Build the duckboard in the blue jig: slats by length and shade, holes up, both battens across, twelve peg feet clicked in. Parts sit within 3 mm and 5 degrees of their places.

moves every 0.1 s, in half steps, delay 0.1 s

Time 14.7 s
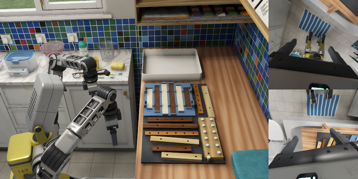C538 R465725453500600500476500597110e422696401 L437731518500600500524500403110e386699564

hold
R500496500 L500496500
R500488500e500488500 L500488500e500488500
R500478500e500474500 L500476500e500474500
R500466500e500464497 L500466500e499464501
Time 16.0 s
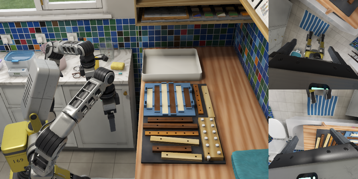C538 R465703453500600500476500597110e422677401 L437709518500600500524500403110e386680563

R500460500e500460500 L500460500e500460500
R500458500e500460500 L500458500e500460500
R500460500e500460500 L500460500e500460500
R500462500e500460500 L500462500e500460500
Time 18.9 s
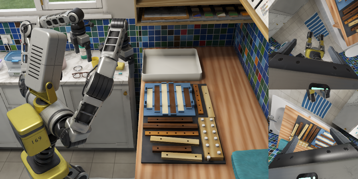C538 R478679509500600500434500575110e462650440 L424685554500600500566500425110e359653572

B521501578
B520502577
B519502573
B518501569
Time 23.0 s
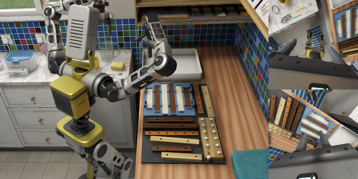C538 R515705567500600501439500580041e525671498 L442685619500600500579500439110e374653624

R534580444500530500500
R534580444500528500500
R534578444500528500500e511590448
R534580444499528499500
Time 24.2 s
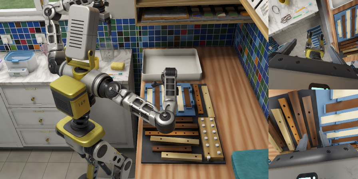C538 R534763535500600500501500600041e522722465 L442685619500600500579500439110e374653624

R503552497e494496492
R500532500e498494496
R500516500
R500506500
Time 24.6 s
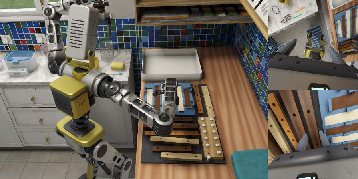C538 R535775533500600500505500600041e520722463 L442685619500600500579500439110e374653624

hold
hold
R500510500500502500500
R499522501
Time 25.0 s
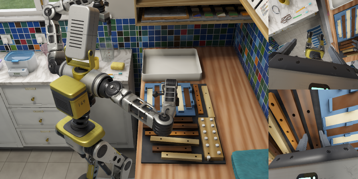C538 R535777533500600500505500600041e520722463 L442685619500600500579500439110e374653624

R499528501
R500528500
R500524500
R500516500
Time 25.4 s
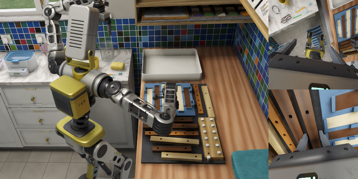C538 R535783533500600500506500600041e520721463 L442685619500600500579500439110e374653624

R500508500
hold
hold
R500500500500500500460
hold
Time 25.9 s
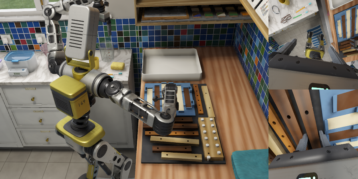C538 R535784533500600500506500600041e520721463 L442685619500600500579500439110e374653624

hold
hold
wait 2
R499476504500502500500
R498454509500506500500
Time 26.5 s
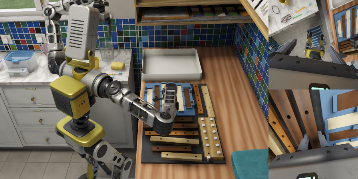C538 R535784533500600500506500600033e520721463 L442685619500600500579500439110e374653624

R494454522500516500500
R491464532500528500500
R489476536500534500500
R489484536500536500500
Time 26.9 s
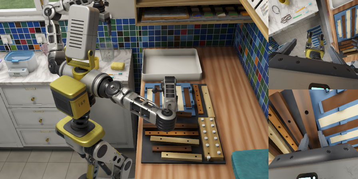C538 R534774539500600500522500598033e523719466 L442685619500600500579500439110e374653624

R488490535500536500500
R489492536501534499500
R489494536503534500500
R489494536501536501500
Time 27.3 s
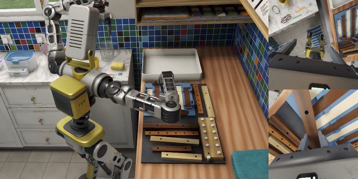C538 R531772546501600500544500590033e529714474 L442685619500600500579500439110e374653624

R489496536500536500500
R488498538500536500500
R488498538500536500500
R489498536500536500500
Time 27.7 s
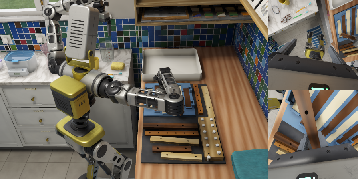C538 R529772554500600500567500574033e533710482 L442685619500600500579500439110e374653624

R489500536500536500500
R488500538501536501500
R488498538503534500500e509480541
R488500535501534499500
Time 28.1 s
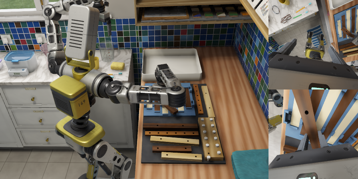C538 R526772563500600500587500550033e537707491 L442685619500600500579500439110e374653624

R489500536500536500500
R489500536500536500500
R489500536500536500500
R489502536500536500500
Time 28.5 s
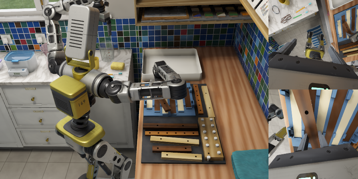C538 R524772571500600500597500524033e539704501 L442685619500600500579500439110e374653624

R488504538500536500500
R488506540500534500500
R487512542500522500500
R488516538500512500500
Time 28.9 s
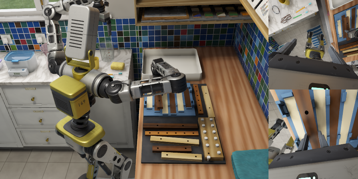C538 R521773580500600500600500499033e540702511 L442685619500600500579500439110e374653624

R493514520
R498510506
R500506500503500500500
hold
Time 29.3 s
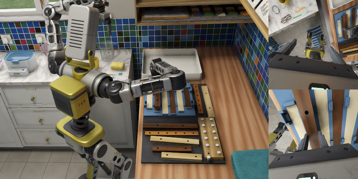C538 R520776584500600500600500495033e540703517 L442685619500600500579500439110e374653624

R501502499500500500500
hold
hold
hold
R500504500
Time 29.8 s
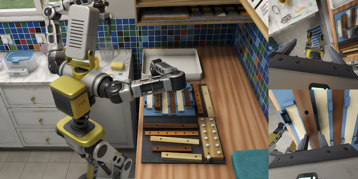C538 R520776584500600500600500495033e540703517 L442685619500600500579500439110e374653624

R497508500
R497512500500502500500e499498507
R500516500
R501514501
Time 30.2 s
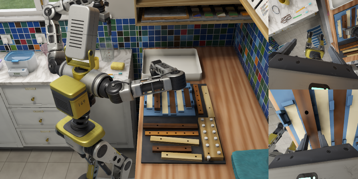C538 R520779584500600500600500494033e540703518 L442685619500600500579500439110e374653624

R500512500
R500508500
R500508500
hold
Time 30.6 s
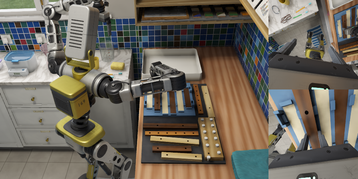C538 R520781584500600502600500494033e540704517 L442685619500600500579500439110e374653624

R500506500
hold
hold
R500500500500500500510
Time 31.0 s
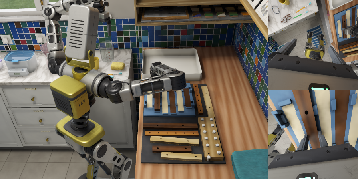C538 R520781584500600500600500494033e540704519 L442685619500600500579500439110e374653624

R500500500500500500503
R501486501
R503462500
R528450496
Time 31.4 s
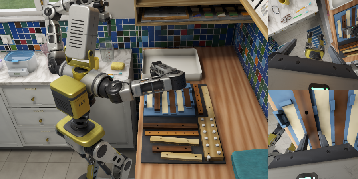C538 R520779584500600499600500494036e540704518 L442685619500600500579500439110e374653624

R567458490
R595474486500500500506
R605488484
R608494484e499500480
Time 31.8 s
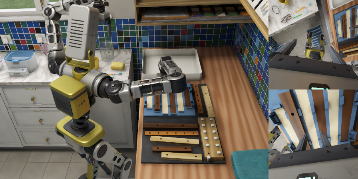C538 R536771582500600500600500494042e540702512 L442685619500600500579500439110e374653624

R608498484500498500500
R610500485
R608502484
R608500484
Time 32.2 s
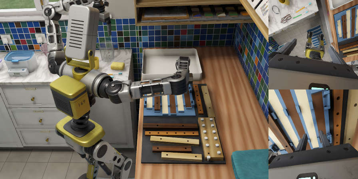C538 R560771578499600500600501495042e540704509 L442685619500600500579500439110e374653624

R608500484
R604504485
R598508489
R586512491
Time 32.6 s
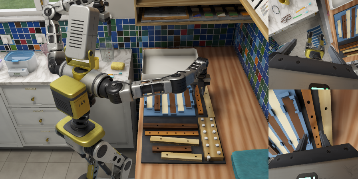C538 R584771574499600500600501495042e540706515 L442685619500600500579500439110e374653624

R565520493
R541522496
R517518499
R504512501
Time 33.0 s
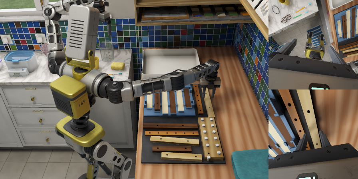C538 R596775572499600500600501495042e540711527 L442685619500600500579500439110e374653624

hold
hold
R500510500
R500522500500498500500
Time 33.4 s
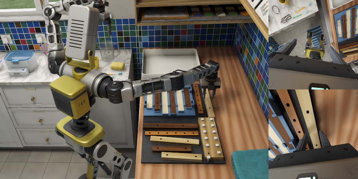C538 R596776572500600500600500495042e540712528 L442685619500600500579500439110e374653624

R500528500
R499528501
R501524501
R501518501
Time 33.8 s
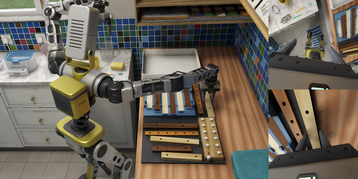C538 R596782572500600500600500496042e540715529 L442685619500600500579500439110e374653624

R500508500
hold
hold
R500500500500500500460
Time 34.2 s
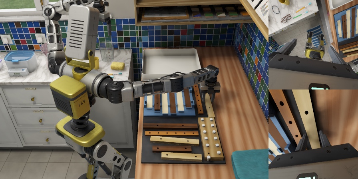C538 R596784572500600500600500496042e539716530 L442685619500600500579500439110e374653624

hold
hold
hold
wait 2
R494474500
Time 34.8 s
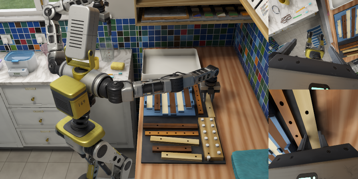C538 R596784572500600500600500496033e539716530 L442685619500600500579500439110e374653624

R485450502
R458446508
R428456511e503454436
R410468514
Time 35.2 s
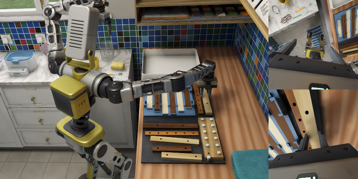C538 R589775573500600500600500496033e540711523 L442685619500600500579500439110e374653624

R398482516
R392492516500502500500
R391498518
R391500518
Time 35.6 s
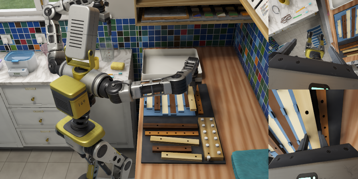C538 R567771577501600500600499495033e540705512 L442685619500600500579500439110e374653624

R391500518e499490499
R392504519e499490507
R395508519e500492516
R414512515e500494518
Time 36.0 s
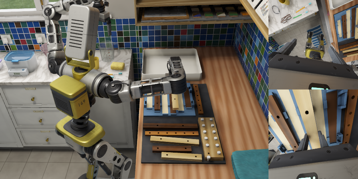C538 R543772581501600500600499495033e540703510 L442685619500600500579500439110e374653624

R440516511
R466516505
R489514501
R500508500
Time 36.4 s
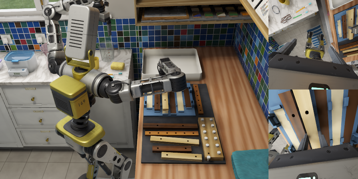C538 R531775583501600500600499495033e540702514 L442685619500600500579500439110e374653624

hold
R500500500
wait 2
R500506500
R500510503500502500500
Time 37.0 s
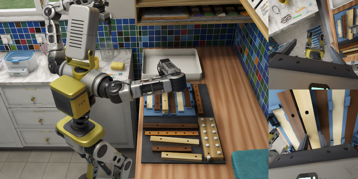C538 R531776583500600500600500495033e540703514 L442685619500600500579500439110e374653624

R500514503
R500516500
R500516500
R500512500
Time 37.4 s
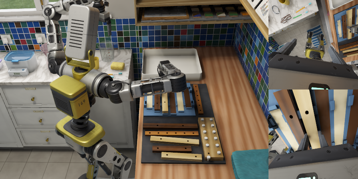C538 R531780583500600500600500494033e540704515 L442685619500600500579500439110e374653624

R500510500
R500510500
hold
hold
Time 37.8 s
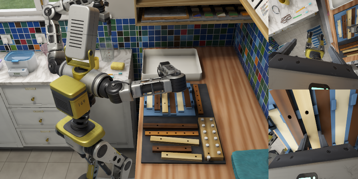C538 R531781583500600499600500494033e540705515 L442685619500600500579500439110e374653624

hold
R500500500500500500500
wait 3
R500500500500500500510
R500500500500500500503
R500492500
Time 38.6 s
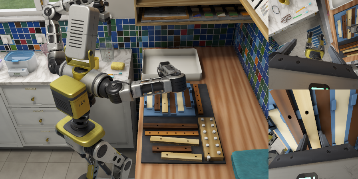C538 R532781583500600499600500494038e540705515 L442685619500600500579500439110e374653624

R499468501
R501452487503496500500
R504456453503488500500
R506468427500480500506
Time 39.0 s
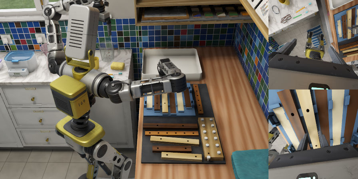C538 R532774581500600500600500497036e540703513 L442685620500600500579500439110e374653624

R505482425499472501500
R506492430499466501500
R506496433499464499500
R505498435499464499500
